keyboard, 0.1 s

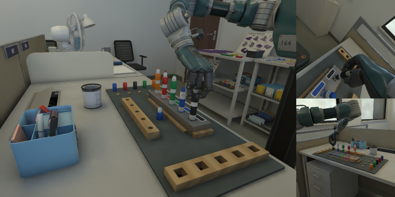R 152 175 503, 0 100 0, 57 0 -82, 12, tips 2 34 124, 22 58 123, 3 64 123, -10 40 66, -21 39 59. Base. Camera 304, 1 36 93, 100 -3 0

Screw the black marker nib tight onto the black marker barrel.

> z2 thumb -2 -3 0 index 0 1 0 middle 0 2 1
